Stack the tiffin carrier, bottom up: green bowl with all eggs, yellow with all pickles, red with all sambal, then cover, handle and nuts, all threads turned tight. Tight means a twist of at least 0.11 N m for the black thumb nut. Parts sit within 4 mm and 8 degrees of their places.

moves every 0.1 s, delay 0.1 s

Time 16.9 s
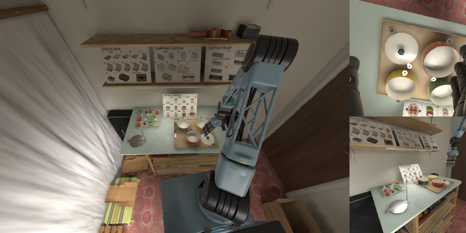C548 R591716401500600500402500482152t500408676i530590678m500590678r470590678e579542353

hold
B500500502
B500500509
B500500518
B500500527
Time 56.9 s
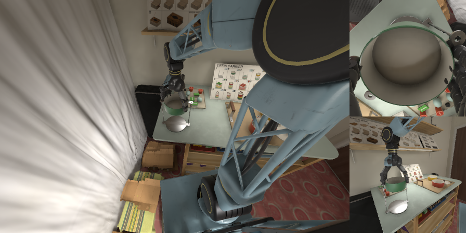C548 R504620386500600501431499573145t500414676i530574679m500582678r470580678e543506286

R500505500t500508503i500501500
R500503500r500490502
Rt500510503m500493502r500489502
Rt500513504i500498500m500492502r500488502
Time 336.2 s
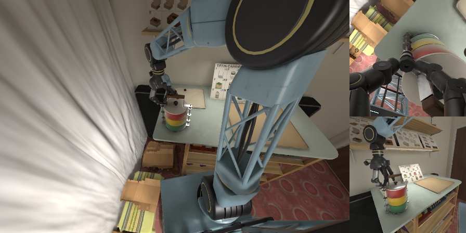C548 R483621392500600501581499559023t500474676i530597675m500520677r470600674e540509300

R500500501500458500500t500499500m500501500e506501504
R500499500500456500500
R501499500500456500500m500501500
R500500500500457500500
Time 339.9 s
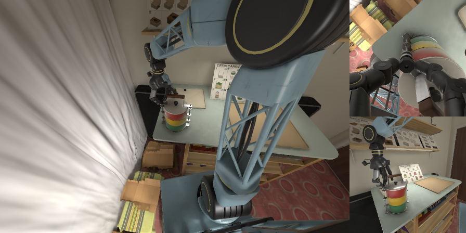C548 R483621392501600500564500577023t500474676i530598675m500521678r470601673e541510301

R501499500500456500500t500499499m500503500
R500500500500456500500t500499499m500502500
R500500500500456500500e506500504
R500500500500457500500
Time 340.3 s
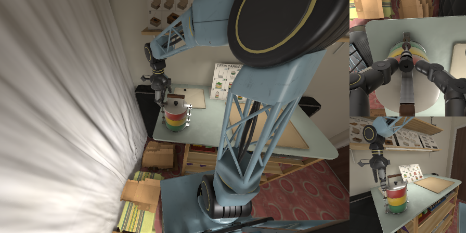C548 R483621392500600501514499599027t500473676i530598675m500523678r470601673e541510302

R501500500500457500500i500507496m500501500r500506496
R500500499500457500500t500501500i500514492r500513492
R499500499500457500500
R499500500500467499500i500512492m500501500r500512492
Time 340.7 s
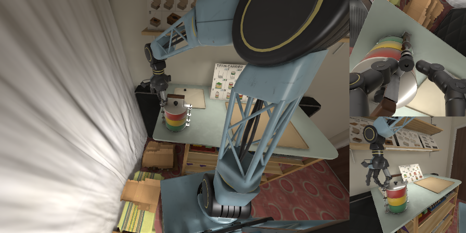C548 R483621392500600501453499588028t500472675i530604671m500524678r470607670e544510303

R500500500499484499500i500512492r500510492
Ri500511492r500509493
hold
Rt500499500i500504496r500504496
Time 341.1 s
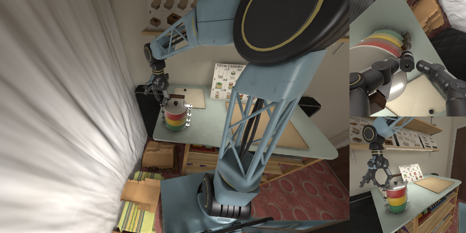C548 R483621392501600500429500571028t500473675i530620661m500524678r470620661e544510304

R500500501500503501500t500503500m500496500
R500500501500508501500t500504500m500495500
R501500500500519501500
R500500500500531500500t500500501m500499499
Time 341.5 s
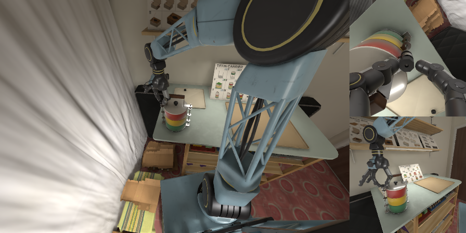C548 R483621392500600500433500574024t500475675i530624657m500522678r470620661e544510304

R500500500500540500500t500502499i500497503m500495498r500503497
R500500500500543500500t500505498i500494505m500491497r500499501
R500500500500543500500t500507497i500493506m500491497r500495504
R499500500500543500500t500508497i500492506m500490497r500494505
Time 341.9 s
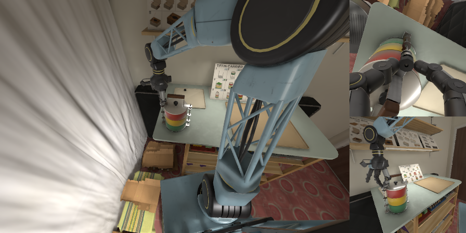C548 R483621392500600500479500598022t500475676i530622659m500520677r470618663e543510302

R499500500500543500500i500492506r500493505
R499499500501543500500t500508498i500492506m500491497
R499499500501543500500i500492505r500496502
R499500500500543501500i500492505
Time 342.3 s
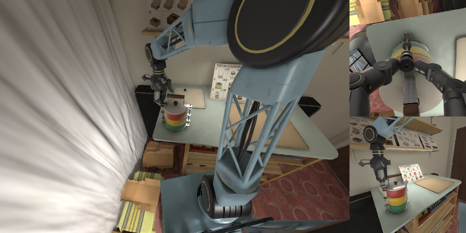C548 R483621392500600500547500588021t500475675i530611667m500519677r470608671e541509301

R499500501500542501500i500492505
R499500501500530500500i500492505
Ri500492504r500505497
R500500502
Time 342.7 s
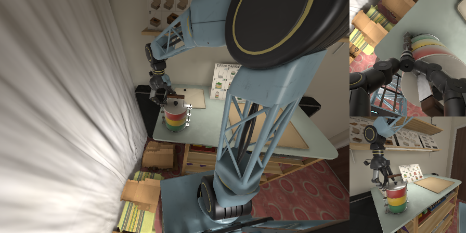C548 R483621392500600500584500555020t500476676i530602673m500520677r470603674e540509300

Ri500495502
hold
hold
R500500502500496500500t500506498i500498501m500492498
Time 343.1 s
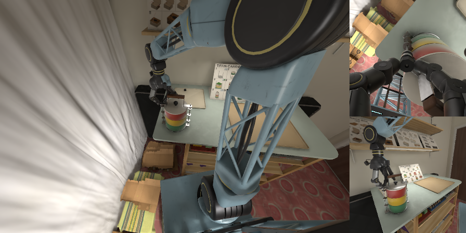C548 R483621392500600500584500555020t500476676i530596675m500520677r470607671e540509300

R500500502500490500500t500503499i500499500m500497499
R500500502500477500500t500499500i500501500m500501500e505501504
R500500502500464500500
R501500502500457500500t500499500m500501500
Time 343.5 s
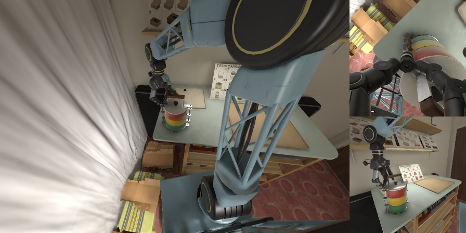C548 R483621392500600500574500567021t500475676i530595676m500520678r470608671e540509301

R500499500500456500500t500499500m500501500
R501499500500456500500t500499500m500502500
R501500500500456500500
R500500500500456500500
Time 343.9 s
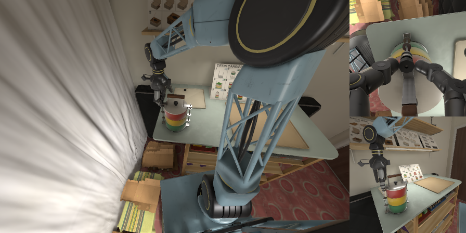C548 R483621392500600500522500598025t500473676i530597676m500521678r470608670e542510302

R499500500500456500500
R500500500500457500500i500510494m500502500r500506496
R500500500500457500500i500516491r500507495
R500500499500462500500t500501500i500516491r500507495
